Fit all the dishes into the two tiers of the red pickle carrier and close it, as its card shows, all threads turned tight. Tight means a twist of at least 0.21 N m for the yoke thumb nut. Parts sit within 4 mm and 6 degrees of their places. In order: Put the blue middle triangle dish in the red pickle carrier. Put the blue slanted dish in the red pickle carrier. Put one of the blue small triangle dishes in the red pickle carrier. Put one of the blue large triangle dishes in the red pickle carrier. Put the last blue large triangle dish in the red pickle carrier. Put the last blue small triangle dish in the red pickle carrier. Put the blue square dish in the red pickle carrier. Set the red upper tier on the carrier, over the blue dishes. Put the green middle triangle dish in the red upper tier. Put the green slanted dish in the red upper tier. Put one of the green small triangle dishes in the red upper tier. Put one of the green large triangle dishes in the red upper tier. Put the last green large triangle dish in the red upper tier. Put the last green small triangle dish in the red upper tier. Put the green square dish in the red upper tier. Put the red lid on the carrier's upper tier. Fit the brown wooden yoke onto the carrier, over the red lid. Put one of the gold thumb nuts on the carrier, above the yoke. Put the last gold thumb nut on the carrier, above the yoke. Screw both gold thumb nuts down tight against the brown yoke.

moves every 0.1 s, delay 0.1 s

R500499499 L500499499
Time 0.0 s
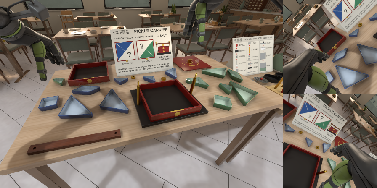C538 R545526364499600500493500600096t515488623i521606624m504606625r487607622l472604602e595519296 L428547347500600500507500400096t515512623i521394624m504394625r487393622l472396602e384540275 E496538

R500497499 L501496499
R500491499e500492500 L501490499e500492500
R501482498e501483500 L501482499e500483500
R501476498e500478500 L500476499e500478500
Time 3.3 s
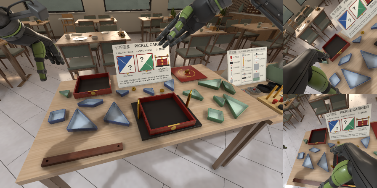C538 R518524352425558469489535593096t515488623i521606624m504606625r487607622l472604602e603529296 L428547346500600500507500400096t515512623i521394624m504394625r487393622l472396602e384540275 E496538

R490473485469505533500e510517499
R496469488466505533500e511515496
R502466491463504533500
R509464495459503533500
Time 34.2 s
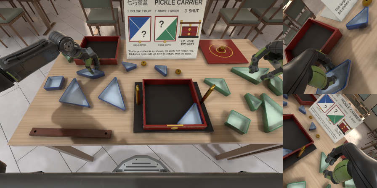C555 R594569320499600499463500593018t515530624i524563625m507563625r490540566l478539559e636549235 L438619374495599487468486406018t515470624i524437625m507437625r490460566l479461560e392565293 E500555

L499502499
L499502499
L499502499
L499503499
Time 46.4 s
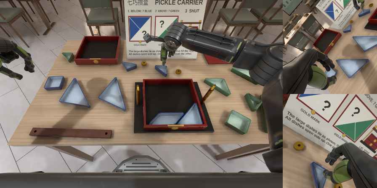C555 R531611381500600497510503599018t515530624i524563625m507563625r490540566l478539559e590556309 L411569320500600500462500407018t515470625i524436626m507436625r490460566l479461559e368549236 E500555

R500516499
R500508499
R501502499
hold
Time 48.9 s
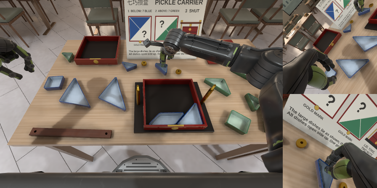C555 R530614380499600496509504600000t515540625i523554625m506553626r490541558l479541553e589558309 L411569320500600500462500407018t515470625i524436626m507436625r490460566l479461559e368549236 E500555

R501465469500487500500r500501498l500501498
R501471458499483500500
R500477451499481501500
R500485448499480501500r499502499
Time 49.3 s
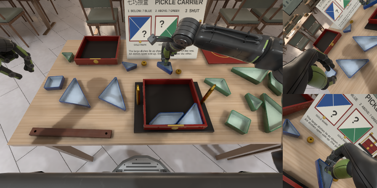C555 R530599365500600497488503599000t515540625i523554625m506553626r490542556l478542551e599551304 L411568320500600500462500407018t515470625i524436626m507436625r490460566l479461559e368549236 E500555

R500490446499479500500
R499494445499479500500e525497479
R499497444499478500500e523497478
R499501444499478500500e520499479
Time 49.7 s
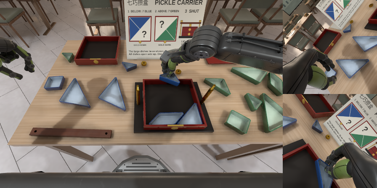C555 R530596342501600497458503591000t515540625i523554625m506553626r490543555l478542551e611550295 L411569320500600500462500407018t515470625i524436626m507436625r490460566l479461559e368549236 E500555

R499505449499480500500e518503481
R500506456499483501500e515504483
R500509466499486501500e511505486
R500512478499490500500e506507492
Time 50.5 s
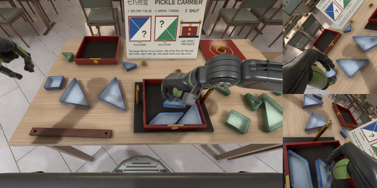C555 R529601317502600497429503570000t515540625i523554625m506553626r490543555l478542551e621551284 L411568320500600500462500407018t515470625i524436626m507436625r490460566l479461559e368549236 E500555

hold
R501502500500498500500
R501505500500494500500
R501509499500493500500
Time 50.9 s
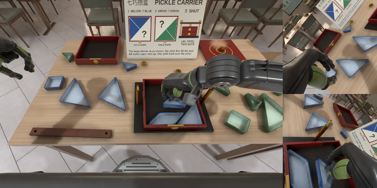C555 R529602317502600497427503568000t514540624i523554625m506553626r490543555l478542551e621552284 L411569320500600500462500407018t515470625i524436626m507436625r490460566l479461559e368549237 E500555

R501513499
R500515499
R500514499
R499512498
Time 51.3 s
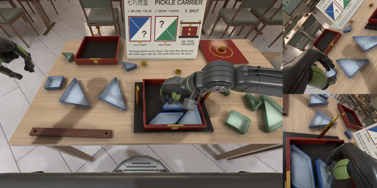C555 R529609317502600497424503565000t514540624i523554625m506553626r490543555l478542551e621555284 L411569320500600500462500407018t515470625i524436626m507436625r490460566l479461559e368549236 E500555

R499511497
R499509497
R500506498
R500503499
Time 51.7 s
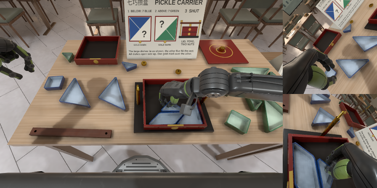C555 R528613316502600497424503565000t514540624i523554625m506553626r490543555l478542551e621557284 L411569320500600500462500407018t515470625i524436626m507436625r490460566l479461559e368549236 E500555

R501501499
hold
hold
hold
Rt500508497i500497499m500495498
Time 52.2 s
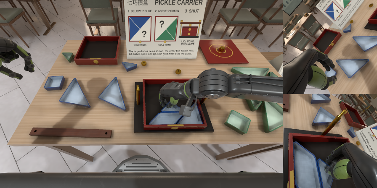C555 R528614316502600498424503565000t514540624i523554625m506553626r490543555l478542551e621558284 L411569320500600500462500407018t515470625i524436626m507436625r490460566l479461559e368549237 E500555

Rt501500500i500499500m500499500
Rt500498500i500502500m500502500
Rt500497500i500504500m500504500
Rt500491499i500510499m500511499r500499502l500499501
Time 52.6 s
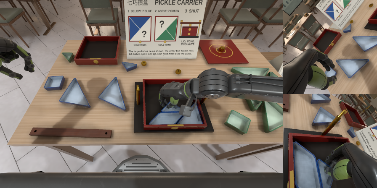C555 R528614316502600497424503565003t514538625i523556625m506555626r490543555l478542551e621558284 L411569320500600500462500407018t515470625i524436626m507436625r490460566l479461559e368549236 E500555

Ri500508500m500509499r501496503l501498505
Rt500495500i500504501r500499505l500499504
Ri500500501m500501500r500499504l501498504
R501493500r500500506l501499504 L501504499500503500500
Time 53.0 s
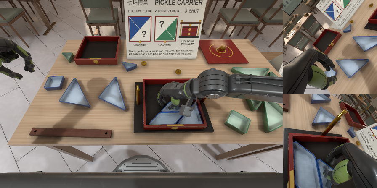C555 R528614316502600497424503565019t514530624i523564626m506564625r490541560l478540555e621558284 L411569320500600500462500407018t515470625i524436626m507436625r490460566l479461559e368549236 E500555

R502480500l501499504 L502512500499507500500
R504467500r500500504 L502517500498512501500
R508458500500502500500 L503516500498518501500
R514453500500504500500 L504513500498523501500
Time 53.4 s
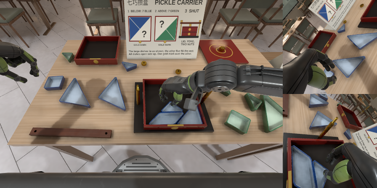C555 R530604316502600498424503565018t514530624i523563626m506564625r490540565l479539559e622554283 L411574320499600498450498414018t515470625i524436626m507436625r490460566l479461559e368549236 E500555

R522452501500505500500 L505511500498527502500
R531455501500506500500e516480472 L506510500498529503500
R538461501500508501500 L506508500498530503500
R543467502500510501500 L506506499498530503500
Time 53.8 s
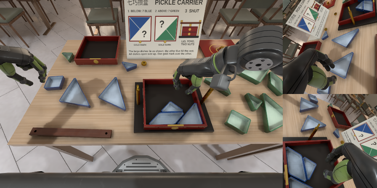C555 R540584317502600498430503571018t514530624i523563626m506564625r490540566l479539559e627545275 L413579320494600496419493441018t515470625i524436626m507436625r490460566l479461559e368549242 E500555

R549473502500511500500 L506505499498531503500
R552478502500511500500 L506504500499531504500e505497525
R553483502501511500500 L506504500500530504500e506495523
R553488502501511500500 L505504500500530504500
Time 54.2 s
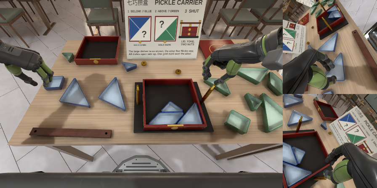C555 R562573318500600499443501582018t514530624i523563626m506564625r490540566l479539559e634545257 L415582320487599498402487484018t515470625i524436626m507436625r490460566l479461559e369549253 E500555

R553491502500511500500 L505504499500530504500
R551494502500510500500 L505505499500531503500
R545496502500509500500 L505505499501531503500
R536497502500507500500 L505505499501530504500
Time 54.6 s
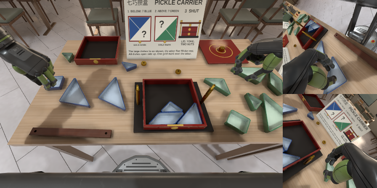C555 R584570319499600499456500590018t514530624i523563626m506564625r490540566l479539559e636548241 L417584320483598505406482530018t515470625i524436626m507436625r490460566l479461559e372548262 E500555

R526498501501505500500 L504505499502530504500
R516499500 L504506499502530503500
R506499500500501499500 L504506499502530502500e506498513
L503507499503530502500e506498512
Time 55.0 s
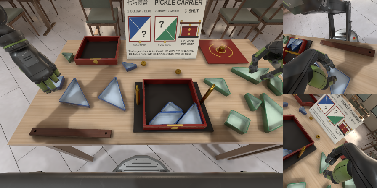C555 R594569320499600500462500592018t514530624i523563626m506564625r490540566l479539559e636549235 L419587321483597516430476568018t515470625i524436626m507436625r490460566l479461559e375548270 E500555

L503509499503530502500e505500510
L503511498503530502500e504502508
R500499499 L503512499504530501500e503503506
L503515499504530501500e502504504
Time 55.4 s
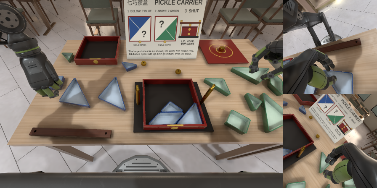C555 R594569320500600500462500593018t514530624i523563626m506564625r490540566l479539559e636549235 L421591321490596527468471590018t515470625i524436626m507436625r490460566l479461559e377548274 E500555

L502518499503528500500e501504502
L502522499503525500500
L501526499503521500500
L500526499502515500500
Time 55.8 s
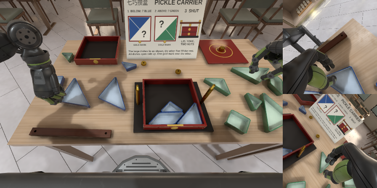C555 R594569320500600500462500593018t514530624i523563626m506564625r490540566l479539559e636549235 L422600321502594533507466594018t515470625i524436626m507436625r490460566l479461559e377550275 E500555

L500522499501509500500
L500515499
L499506499500501500500
hold
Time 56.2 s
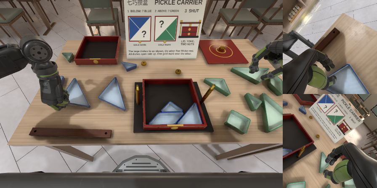C555 R594569320500600500462500593018t514530624i523563626m506564625r490540566l479539559e636549235 L422609321506594534518465592018t515470625i524436626m507436625r490460566l479461559e377553274 E500555

hold
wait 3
R498499500 L499500500
hold
L499500500
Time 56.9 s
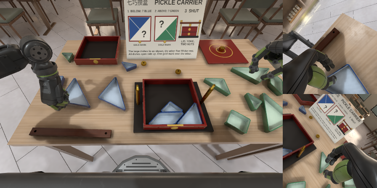C555 R594569320500600500462500593018t514530624i523563626m506564625r490540566l479539559e636549235 L422609321506594534518465592018t515470625i524436626m507436625r490460566l479461559e377553274 E500555

hold
hold
L500510500
L500521500501501499500
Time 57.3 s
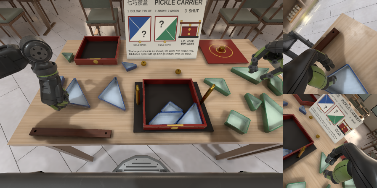C555 R594569320500600500462500593018t514530624i523563626m506564625r490540566l479539559e636549236 L422610321506594534518465592018t515470625i524436626m507436625r490460566l479461559e377553274 E500555

L500523500
L500517499
L500509499500500500500
hold
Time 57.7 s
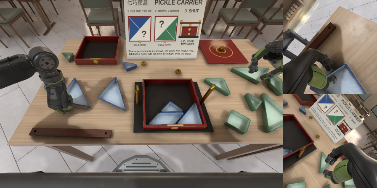C555 R594569320500600500462500593018t514530624i523563626m506564625r490540566l479539559e636549235 L422619321507594535518465592018t515470625i524436626m507436625r490460566l479461559e377556274 E500555

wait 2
Lt500494500i500506500m500505500
hold
Lt500494500i499506500m500505500
Lt500494500i499506500m500505500
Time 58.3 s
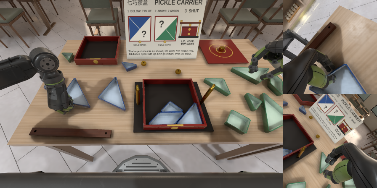C555 R594569320500600500462500593018t514530624i523563626m506564625r490540566l479539559e636549236 L422619321507594535518465592010t515466625i524441626m507440625r490460566l479461559e377556274 E500555

Lt500495500i500506500m500505500
Lt500494499i500506499m500505500
Lt500497499i500503499m500501500
Lt501489496i498506498m499503498r500500499l500500499
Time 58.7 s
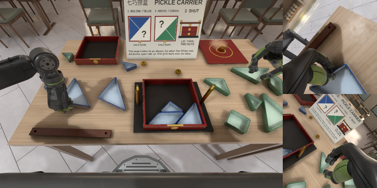C555 R594569320500600500462500593018t514530624i523563626m506564625r490540566l479539559e636549236 L422619321507594535518465592002t515462625i524445626m507445625r490460566l479461559e377556274 E500555

Lt502481493i497509496m499507496r500500497l500500497
Lt503476490i497513495m499510495
Lr500500497l501500497
L500498500r500500497
L500491500r500500497l501499498
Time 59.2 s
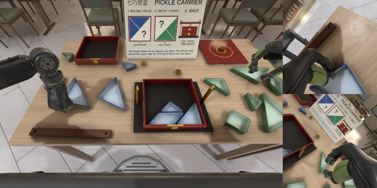C555 R594569320500600500462500593018t514530624i523563626m506564625r490540566l479539559e636549235 L422619321507594534518465592000t515460624i524446626m507446625r490460563l479460556e377556274 E500555

L501478500500499500500r500500497l500500498
L504466500500497500500
L508457500500494500500r500499497l500500498
L515452501501489500500e504483510
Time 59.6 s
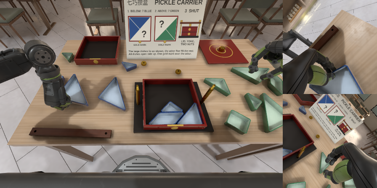C555 R594569320500600500462500593018t514530624i523563626m506564625r490540566l479539559e636549235 L423611321506594534516465592000t515460624i525447626m507446625r491460559l479460554e377554275 E500555

L522451502501483500500e509482515
L529453503500477500500r499499499l500499499e513482520
L535459504500473500500
L539464504500471500500
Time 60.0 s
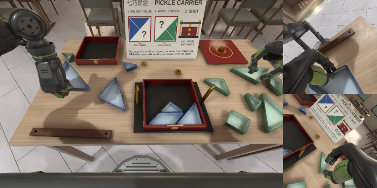C555 R594569320500600500462500593018t514530624i523563626m506564625r490540566l479539559e636549235 L432590322497594535493465593000t514460624i525447626m507446625r490459557l479460552e381547281 E500555

L541470504500470500500r500498499l500499499
L541476505500469500500
L541479505500469500500
L541483505501469500500e521483517
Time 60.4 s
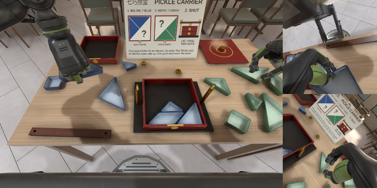C555 R594569320500600500462500593018t514530624i523563626m506564625r490540566l479539559e636549236 L449576324482594530453465581000t514460624i525447626m507446625r490457556l478458551e390540292 E500555

L542485505501469500500
L543487505501469499500
L543490505501469499500
L542491505500469500500
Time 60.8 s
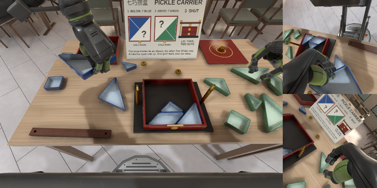C555 R594569320500600500462500593018t514530624i523563626m506564625r490540566l479539559e636549235 L468570326470594519422465551000t514460624i525447626m507446625r490457556l478458551e400534300 E500555

L542493505500469500500e527484512
L543494506501469500500e528482510
L543496506501469500500e531484510
L543498505501469500500e533485509
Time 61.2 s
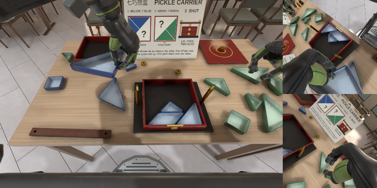C555 R594569320500600500462500593018t514530624i523563626m506564625r490540566l479539559e636549235 L487568328465594503407465510000t514460624i525447626m507446625r490457556l478458551e413527305 E500555

L543500506501469500500e535484507
L543503506501470500500
L543506506501470500500
L539512505501473500500
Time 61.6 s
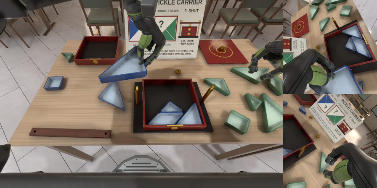C555 R594569320500600500462500593018t514530624i523563626m506564625r490540566l479539559e636549235 L507568330467594487413465467000t514460624i525447626m507446625r490457556l478458551e428521309 E500555

L533517504500476500500
L525527503500482500500e528503504
L517538502501488500500e521510505
L509544500501493500500e513517507
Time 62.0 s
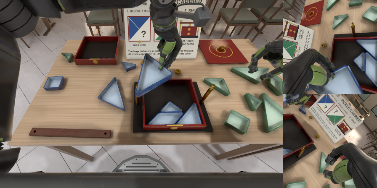C555 R593569320500600500462500593018t514530624i523563626m506564625r490540566l479539559e635549235 L522576332473594477430465438000t514460624i525447626m507446625r490457556l478458551e442520311 E500555

L502542499500497500500t505477491e507518507
L499534499
L498526499
L499516498
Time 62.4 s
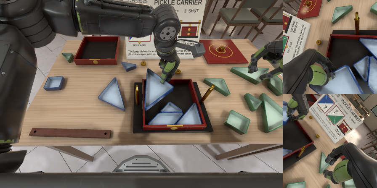C555 R593570320500600500462500593018t514530624i523563626m506564625r490540566l479539559e635549235 L525595333475594475434465434000t515460625i525447626m507446625r490457556l478458551e446528313 E500555

L499506498
hold
hold
hold
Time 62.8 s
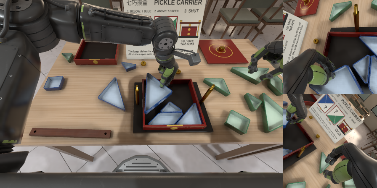C555 R593570320500600500462500593018t514530624i523563626m506564625r490540566l479539559e635549235 L525600332475594476434465434000t515460625i525447626m507446625r490457556l478458551e446530314 E500555

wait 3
L498497499
hold
L499498499
hold
L499499499500499501500
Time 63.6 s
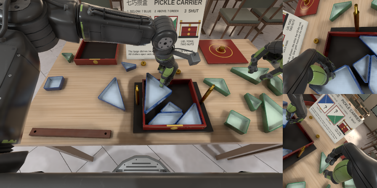C555 R593570320500600500462500593018t514530624i523563626m506564625r490540566l479539559e635549235 L524599332475594476434465434000t515460625i525447626m507446625r490457556l478458551e445530314 E500555

L499503499502497501500
L498507498504494500500
L498511498503495500500
L498514499502497500500
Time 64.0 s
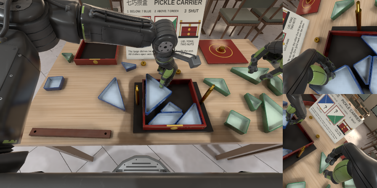C555 R593570320500600500462500593018t514530624i523563626m506564625r490540566l479539559e635549235 L524601332476594477437467430000t515460625i525447626m507446625r490457556l478458551e446530314 E500555

L499516499
L499515498500499500500e505505501
L499514497
L498511496
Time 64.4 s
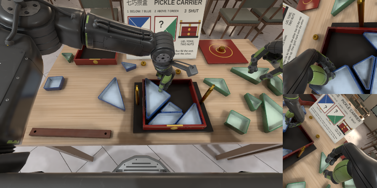C555 R593570320500600500462500593018t514530624i523563626m506564625r490540566l479539559e635549235 L524608332476595478440468427000t515460625i525447626m507446625r490457556l478458551e447532314 E500555

L497510495i496512495m499510495
L497508495
L498506496
L498504498
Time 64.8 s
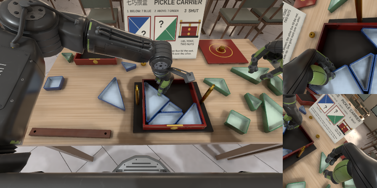C555 R593569320500600500462500593018t514530624i523563626m506564625r490540566l479539559e635549235 L523613331477595478440468427000t515460625i524447626m507446625r490457556l478458551e447534315 E500555

hold
L499500499
hold
hold
L499499499
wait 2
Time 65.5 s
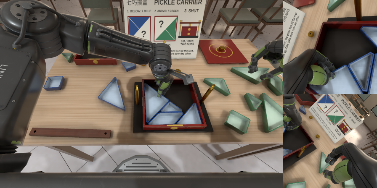C555 R593569320500600500462500593018t514530624i523563626m506564625r490540566l479539559e635549235 L523614331477595478440468427000t515460625i523447626m507446625r490457556l478458551e447535315 E500555

hold
L499498499
hold
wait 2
Lt504479491i498511495m499509495
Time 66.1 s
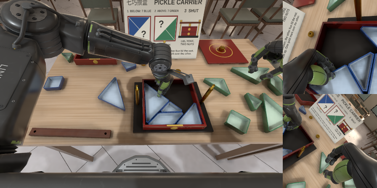C555 R593569320500600500462500593018t514530624i523563626m506564625r490540566l479539559e635549235 L523614331476595478440468427000t515460625i523447626m507446625r490457556l478458551e447535315 E500555

L499499499t502490497i499505498m499504498
Lt500501500i499500500m500499500
Lt500502500i500498500m500498500
Lt500504500i500496500m500496500
